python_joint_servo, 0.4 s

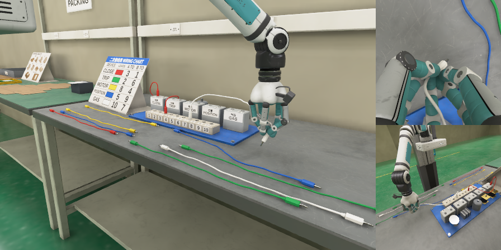R joints 39 79 48 -3 50 -121, 607 -456 78, 1 -6 -100, 10 99 -6, 7, tips 0 -10 139, 4 9 143, -10 8 142, -12 -4 141, -8 -14 148. Torso joints 851. Camera -80 -672 302, 77 57 -29, 59 -80 2
arm.servo_j([0.683, 1.385, 0.841, -0.051, 0.870, -2.118])
arm.gripper.move(0.007)
arm.move_thumb(0.000, -0.010, 0.139)
arm.move_index(0.004, 0.009, 0.143)
arm.move_middle(-0.010, 0.008, 0.142)
arm.move_ring(-0.012, -0.004, 0.141)
arm.move_little(-0.008, -0.014, 0.148)
torso.move(0.851)

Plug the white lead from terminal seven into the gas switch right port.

arm.servo_j([0.677, 1.409, 0.828, -0.099, 0.863, -2.134])
arm.gripper.move(0.010)
arm.move_thumb(0.000, -0.008, 0.138)
arm.move_index(-0.017, 0.006, 0.129)
arm.move_middle(-0.011, -0.014, 0.128)
arm.move_ring(0.007, -0.010, 0.130)
arm.move_little(0.017, 0.007, 0.127)
